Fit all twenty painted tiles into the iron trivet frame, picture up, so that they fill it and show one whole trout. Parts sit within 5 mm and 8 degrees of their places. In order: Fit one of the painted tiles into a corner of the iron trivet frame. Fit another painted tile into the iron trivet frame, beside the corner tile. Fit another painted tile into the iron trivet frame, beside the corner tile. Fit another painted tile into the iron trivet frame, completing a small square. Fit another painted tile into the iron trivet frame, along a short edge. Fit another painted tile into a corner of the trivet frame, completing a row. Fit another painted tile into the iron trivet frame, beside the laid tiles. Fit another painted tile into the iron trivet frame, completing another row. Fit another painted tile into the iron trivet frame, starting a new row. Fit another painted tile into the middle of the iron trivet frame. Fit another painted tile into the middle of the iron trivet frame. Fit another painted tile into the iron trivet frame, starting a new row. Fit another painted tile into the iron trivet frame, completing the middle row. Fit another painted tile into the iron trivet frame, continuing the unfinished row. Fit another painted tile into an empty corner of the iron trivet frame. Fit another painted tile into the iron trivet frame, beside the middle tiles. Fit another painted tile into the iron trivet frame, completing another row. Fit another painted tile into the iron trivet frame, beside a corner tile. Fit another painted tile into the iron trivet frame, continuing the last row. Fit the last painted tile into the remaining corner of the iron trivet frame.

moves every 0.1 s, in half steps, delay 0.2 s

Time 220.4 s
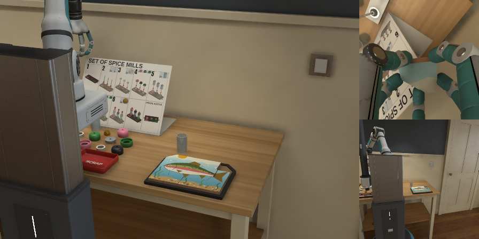C523 R389616717500600500562500579046t500472646i531490646m518526647r480527647l470491646e398514623

R593526412499470498500
R593534412500470500500
R594534414500468500500
R594534414499470498500
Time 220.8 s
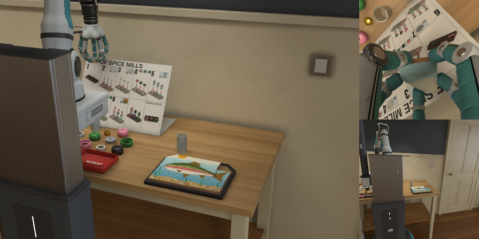C523 R410621698500600501541499591046t500472646i531490646m518526647r480527646l471491646e404509609

R593534412499472498500
R594536411499472498500
R596536413499474498500
R594536414499474498500r512493495l512502495
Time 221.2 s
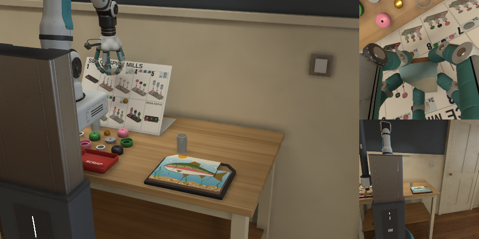C523 R431629679500600501520499598046t500472646i531490646m518526647r480527646l471491646e407507600

R594536414499474498500
R596536413499476498500
R596536413499476498500
R596536413499478498500
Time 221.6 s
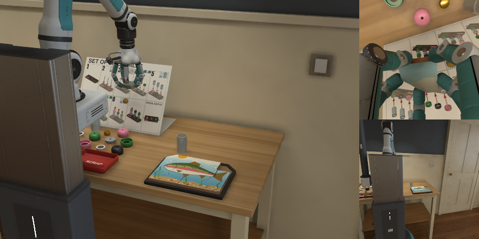C523 R451637660499600501500499600046t500472646i531490646m519526647r480527646l471491646e411506597

R597538415499482498500t500506497m488491494
R595538416499486498500
R594538414499490498500
R596538413498492497500
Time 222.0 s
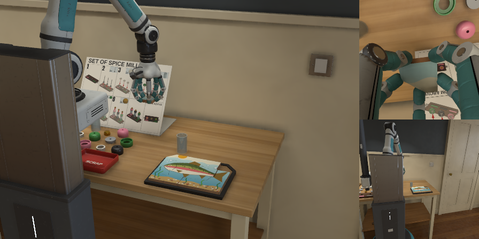C523 R470645644499600501487499599046t500472646i531490646m519526647r480527646l471491646e417507597

R597538415498492497500
R597540415
R597540415
R594538414
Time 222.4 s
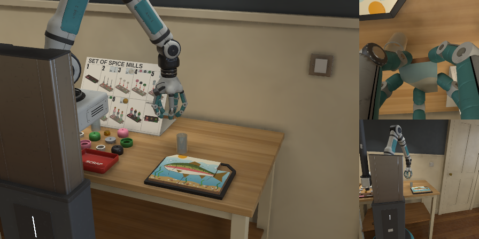C523 R490654625499600500480499598046t500472646i531490646m519526647r480527646l471491646e431511598

R594538414
R597540415
R597540415
R595540416
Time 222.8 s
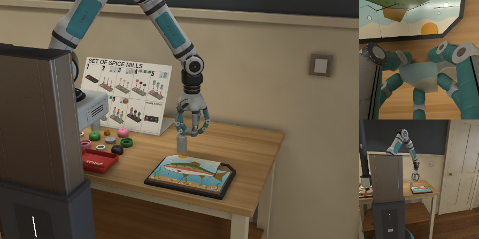C523 R514664604499600500480499598046t500472646i531490646m519526647r480527646l471491646e452521592

R592540418
R580544429
R561546444
R536542468
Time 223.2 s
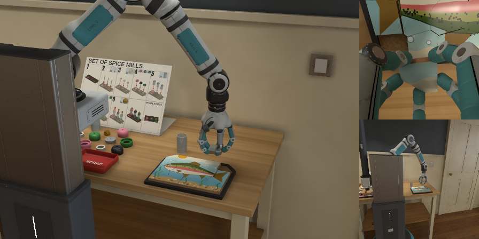C523 R533673586499600500480500598046t500472646i531490646m519526647r480527646l471491646e467533584

R517530489
R503516498
hold
hold
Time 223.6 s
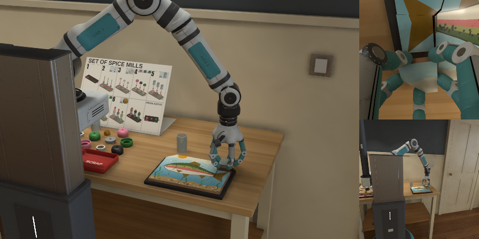C523 R539680581500600500480500598046t500472646i531490646m519526647r480527646l471491646e472539582

hold
Rt500505498i489506495r512493495l511501496
hold
R497498502
hold
R497498502
hold
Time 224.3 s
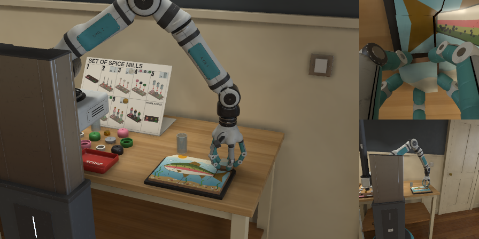C523 R538680582500600500480500598046t500472646i531490646m519526647r480527646l471491646e472540582

hold
R496500498501508502500
R496504498501514502500
R496502498
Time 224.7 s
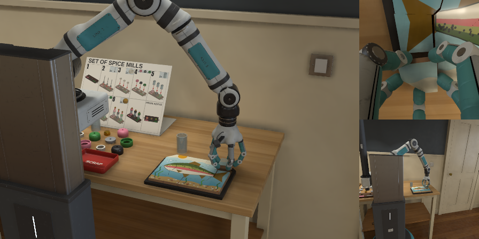C523 R538681582500600500483500599046t500472646i531490646m519526647r480527646l471491646e473540582

hold
R497502499
R497506499
R496504498
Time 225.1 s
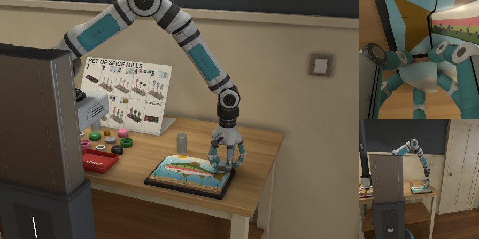C523 R538682581499600500487500599046t500472646i531490646m519526647r480527646l471491646e473540582

R493500497
hold
hold
hold
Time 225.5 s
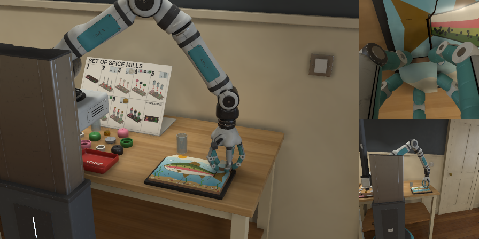C523 R537682581499600500487500599046t500472646i531490646m518526647r480527646l471491646e473541582

Rt500502499i495503498m494495497r507496497l506500498
Rt500501500i499500500m500499500r500499500l501500500
Rt500499500i501500500m500501500r500501500l499500500
Rm500501500r500501500
Rt500499500i501500500m501501500
Rt500499500i501500500m501501500r500501500l499499500
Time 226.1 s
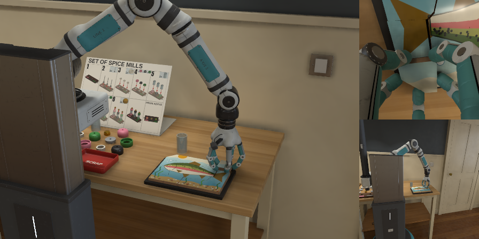C523 R537682581499600500487499599049t500470646i532489646m519527647r478528647l469491646e473541582

Rt500495500i505499500m503505500r498505500l496498500
Rt500490500i506498500m504507500r497507500l493497500
Rt500489500m505507500r498504500l495498500
Rt500491500r499501500
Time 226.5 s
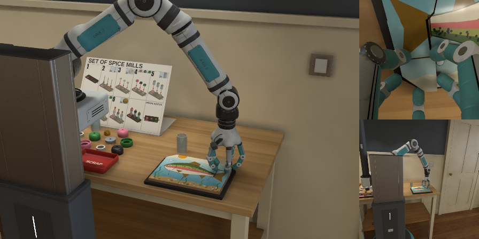C523 R537682581499600500487500599055t500467646i535489646m521529646r477531647l466489646e473541582

Rt500497500r501498500
Rt500502500
hold
Rm501500500
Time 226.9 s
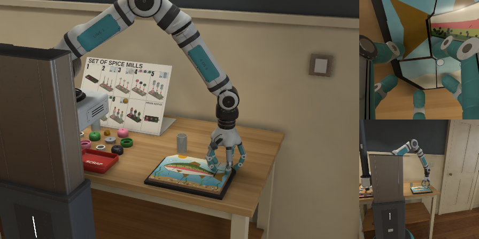C523 R537682581499600500486500599067t500458646i538487646m524534646r476533647l463488646e473541582

Rm500499500
R497492499t500495500i506498500m503504500r497504499l495498500
R497478499t500491500i510497500m506507500r495507499l492497500
R490458490500494500500t500489500i511496500m506508500r493509500l489496500
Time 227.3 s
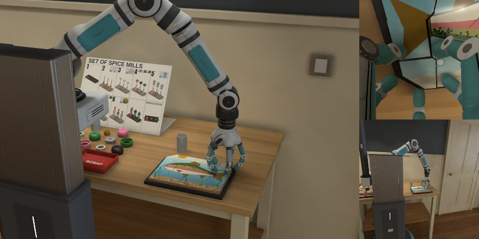C523 R537682581499600500486500599064t500461646i539487646m525534646r477532647l462488646e473541582

R480434470500480500500t500489500i511497500m506508500r493510500l489496500
R464418444502460499500t500489500i511497500m505508500r493510500l489496500
R446410418502442499500t500489500i511497500m506509500r493510500l489497500
R436412403500430500500t500489500i511496500m506509500r493510500l489497500
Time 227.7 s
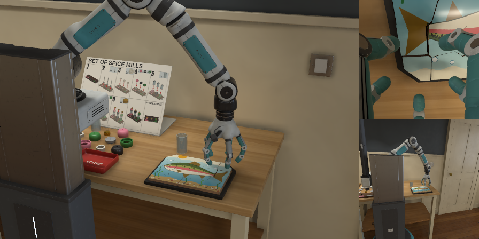C523 R533669575500600501470499596092t500446646i553483646m532544646r469543646l449483646e464531579

R433418403498428501500t500489500i511496500m507509500r493509500l489497500
R444430417498440501500t500491500i509497500m505507500r494507500l491497500
R462442444500458500500i504499500
R480460470500476500500
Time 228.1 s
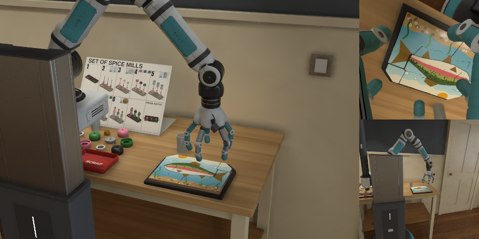C523 R521653556500600501431500573116t500433646i564479647m539553647r461553646l438480647e451521573

R492482488498490501500m501501500
Rr500501500
hold
hold
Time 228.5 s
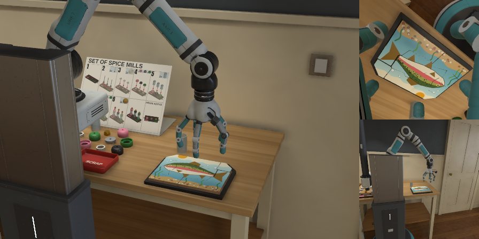C523 R517646550500600501420500561123t500430646i567478647m541556647r459556646l434479647e443516571

hold
hold
hold
R498498501
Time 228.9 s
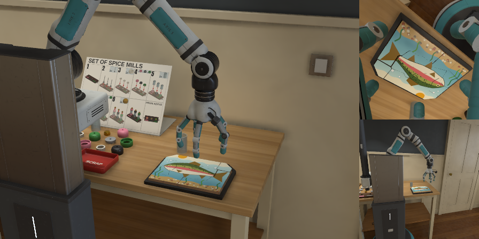C523 R517646550500600500421500561124t500430646i567478647m541556647r459557647l434479647e443516571

hold
hold
hold
hold
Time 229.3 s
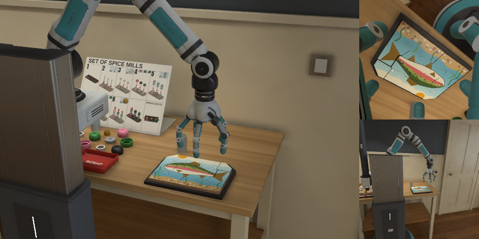C523 R517646550500600500421500561124t500430646i567478647m541556647r459557647l434479647e443516571

done
